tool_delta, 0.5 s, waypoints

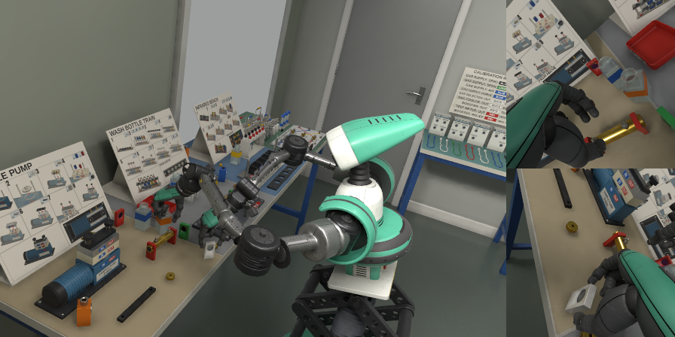R -3 823 1149, 0 100 0, -92 0 -40, 28, tips 15 17 125, 15 76 126, 6 44 74, -10 41 66, -21 39 60. L -152 747 1156, 0 100 0, 92 -1 -40, 31, tips 15 -24 124, 24 -69 125, 6 -70 125, -10 -40 66, -21 -39 60. Base. Camera 882, 7 42 91, 99 -17 0

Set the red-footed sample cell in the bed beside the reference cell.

R500500500499500501488t500508500i500490500m500500501r500500500l499500500 L514494535500500500501t500500500m500500500l500500500 B500501500
